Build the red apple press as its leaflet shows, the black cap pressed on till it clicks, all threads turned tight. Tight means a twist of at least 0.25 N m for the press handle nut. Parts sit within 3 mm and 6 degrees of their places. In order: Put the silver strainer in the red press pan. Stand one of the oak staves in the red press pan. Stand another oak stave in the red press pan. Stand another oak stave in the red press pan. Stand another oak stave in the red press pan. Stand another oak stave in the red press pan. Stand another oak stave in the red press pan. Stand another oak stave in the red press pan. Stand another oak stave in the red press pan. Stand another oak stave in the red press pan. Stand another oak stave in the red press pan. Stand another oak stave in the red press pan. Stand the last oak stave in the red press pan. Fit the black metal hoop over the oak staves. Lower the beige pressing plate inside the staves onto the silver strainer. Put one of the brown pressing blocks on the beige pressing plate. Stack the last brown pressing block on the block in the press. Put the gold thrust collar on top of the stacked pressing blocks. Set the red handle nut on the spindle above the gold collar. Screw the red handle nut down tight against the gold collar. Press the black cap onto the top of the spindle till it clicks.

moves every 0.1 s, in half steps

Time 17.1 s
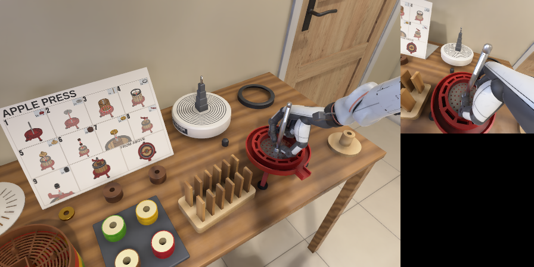C543 R560659400467594488466500594012t525543654i525589657m509564589r486561579l469560572e593530302

Rt499495501
hold
R500496498t499497500
R500482498
R500464498t499499500
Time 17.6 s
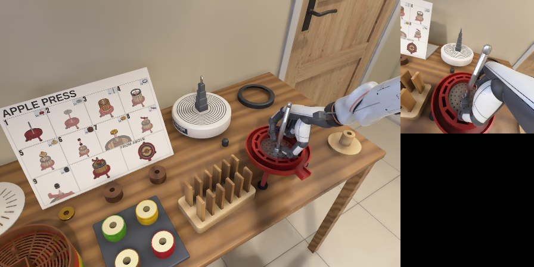C543 R560657399467594488466500594018t524538655i525590656m509564589r486561579l469560572e593529301

R502450499t500503500i499501500m500498505r500498503l500499502
R502442499m500499508r500497509l501497508
R500430498i499501500m500499508r500499507l500498505
R499416498m500500509r500499504l501498508
R500404498m500500508r500500503l501499506
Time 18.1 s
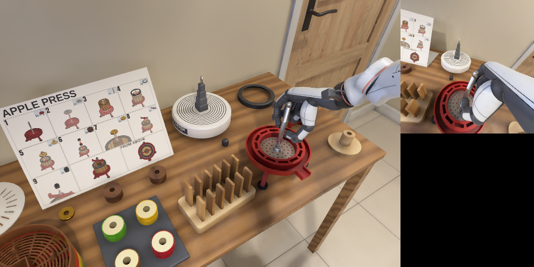C543 R560640399467594489467499594015t524541655i524592657m509562598r486558587l469557579e593524291

R500402498m500498505l501498504
R500398500m500500503r500500503l500500502
R500400498m500500502r500500503l500500501
R500412498
R500430498r500500503l501500501
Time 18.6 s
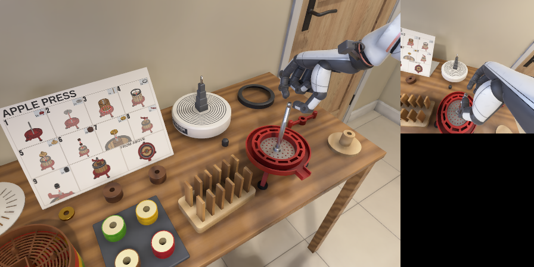C543 R560614399467594489467499594014t525541655i524592657m509562605r486558592l469556584e592519280

R500460500r500499502
hold
R500498498
R500498498
hold
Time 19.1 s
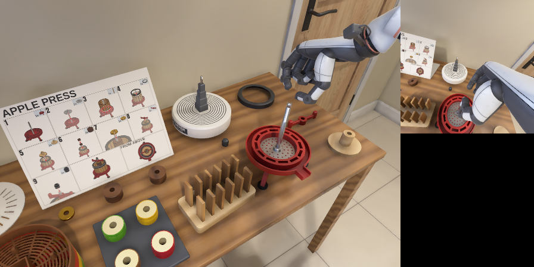C543 R560609400467594489467499594014t525541655i524592657m509562605r486557594l470556585e592519278

Rt500496505i499506507
Rt500482517i497523519
Rt501464522i496543520
Rt500454515i499542511
Rt498463503
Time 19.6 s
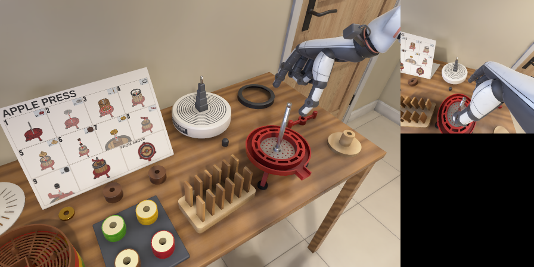C543 R560609400467594489467499594082t525497678i521641678m509562605r486557594l470556585e592519278

Rt496480498i501513498
Rt497492498
hold
R497500495500502500500t500503501i500496501
R481506485500512498500t500509501i500490501
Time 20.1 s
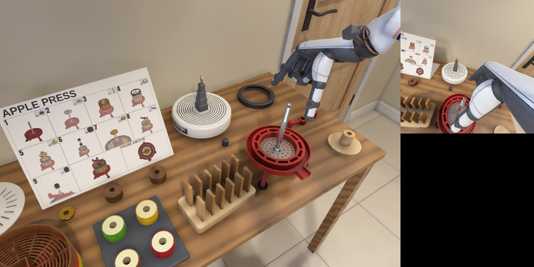C543 R559609399467594489468500595095t522486676i521642678m509562605r486557594l470556585e592519278

R460512471501522494500t500512501i500488500
R449514465502526492500t500512500i500491499
R447516464500528490500t500511500i500491500
R452516468500526492500t500512500i500488500
R459512473501520494500t500513500i500488500
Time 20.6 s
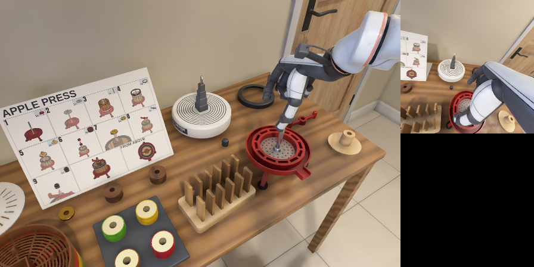C543 R546614391471596497492500600065t522506677i521623678m509562605r486557594l470556585e589516266

R465512477501518494500t500512500i500489500
R468512478500518494500t500511500i500488500
R468510478499518496500t500510500i500488500
R468510480499518496500t500510500i500488500
R466512479500518494500t500510500i500488500
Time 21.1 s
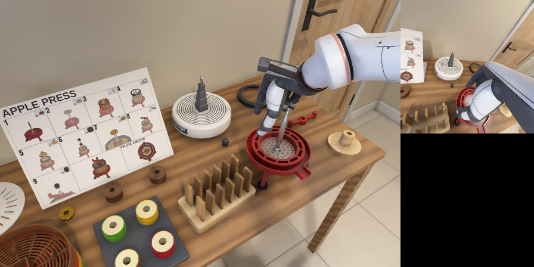C543 R536617385476597502509500600038t522523677i522605678m509562605r486557594l470556585e588516261

R463514476500520494500t500509500i500488500
R457514473500522494500t500510500i500488500
R450518469498528493500t499510500i500488500
R433526461496536491500t500511500i500494500
R417532453495544488500t500511500i500494500
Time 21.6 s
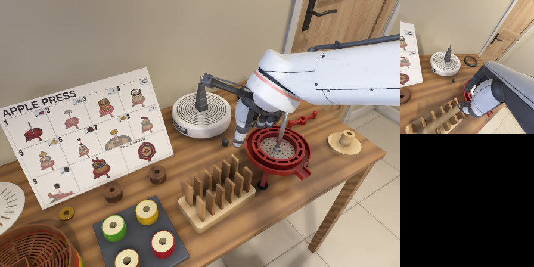C543 R522623376484599506536500593015t521539677i522589678m509562605r486557594l470556585e583517264

R406536448495548486500t500507500i500498500
R406538446493548488500t500502499i501493499m500500499r500500499l500500499
R404544445488550489500t500501500i500498500m500500501r499500500l500499500
R412546449488548491500t500501500i500498500l500499500
R428544457489540493500t501507498i501495498m500500499r500500499l500500499
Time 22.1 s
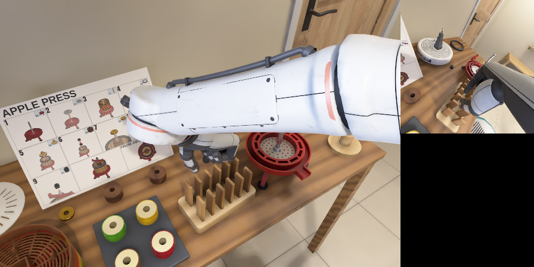C543 R497634362498600504574499567007t522545677i522584678m509562606r486557593l470555585e558526278

R447542466489532495500t500503500i500501500m499500500r500500501l500501500
R472532481492520498500t500503499i500498499m500500499r500501500
R490522491494508500500t500505499i501495499m500500497r500501497l501501497
R500512498t499499501i499503501m500500501r500500501l501500500
R502508500498500501500t500500501i500501500m500500501r500500501
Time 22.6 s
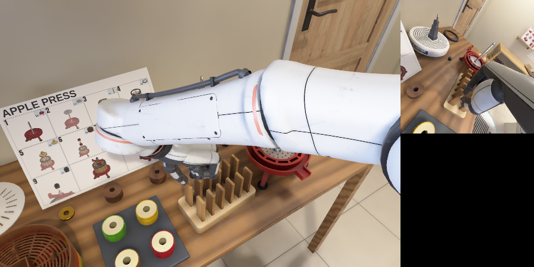C543 R491641359500600500582500557001t522549676i523582678m509562604r486557593l470556583e546534284

R502504499t500497501i499506501m500500502
Rt500499500
hold
hold
R497510495
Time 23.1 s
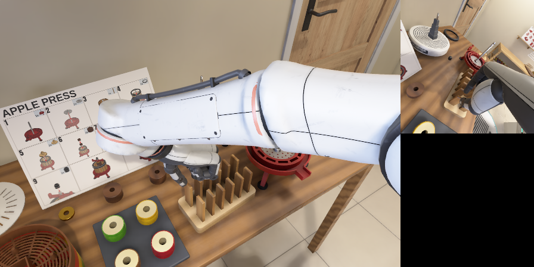C543 R491642359500600500582500557004t522548676i523585678m509562605r486557594l470556584e546534284

R493520494
R495524495
R500520498
R502520499
R502518499
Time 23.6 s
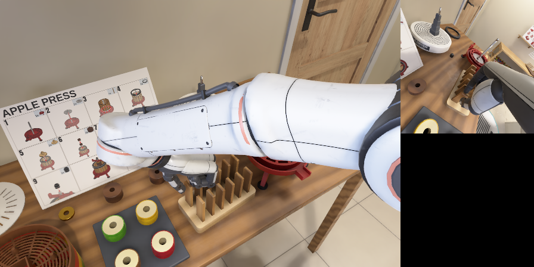C543 R490649358500600500582500557004t522548676i523585678m509562605r486557594l470556584e543536285

R502510499
hold
hold
Rt500502500i500499500
Rt500504500i500497500
Rt500504500i500496500
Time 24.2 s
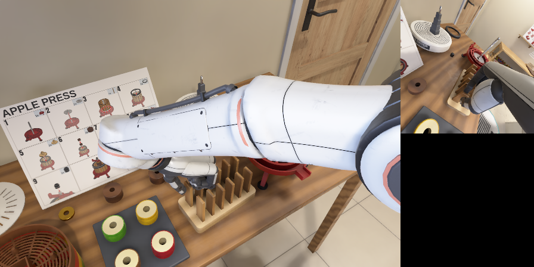C543 R490650358500600500582500557001t522550676i523583678m509562605r486557594l470556584e543536285

Rt500504500i500496500
Rt499503500i500496500
Rt499503500i500496500
Rt499500500i500499500
Rt501506498i501494498m500500498r500500498l500500499
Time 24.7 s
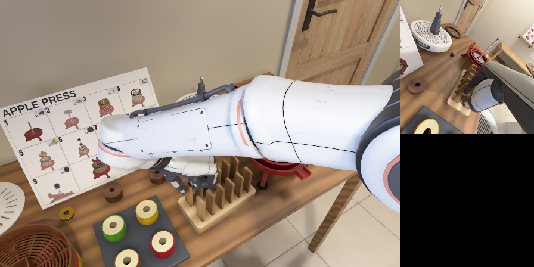C543 R490650358500600500582500557000t521552677i523580678m509562605r486557594l470556584e543536285

Rt502513495i502488495m500499495r500500496l500500496
Rt502517494i503484494r500500496l501500496
R502496499m500500495r500500496l501501496
R502482499m500500495r500500496l501501496
R502464499r500501496
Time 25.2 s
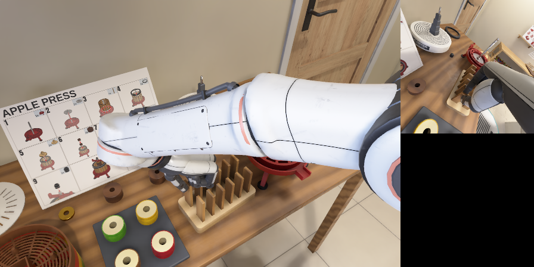C543 R490647358500600500582500557000t522554676i523578678m509562597r486557587l470557578e543536285

R500444498m500500496r500501496l500501497
R502428499m500500496r500501496l500501497
R502410499
R502402499m500500496r499501496l500501497
R506418501
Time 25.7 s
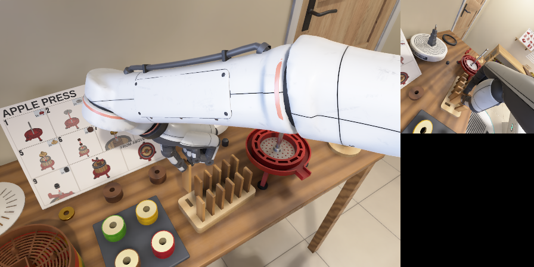C543 R490625358499600500582501557000t521555676i524578678m509562592r486558581l469559574e549531281

R513442507500504500500t502515495m500501497r499502498l500501498
R532462522500512498500
R554474540500518498500m500502498r500502499
R575486556500524498500
R587492565500528498500
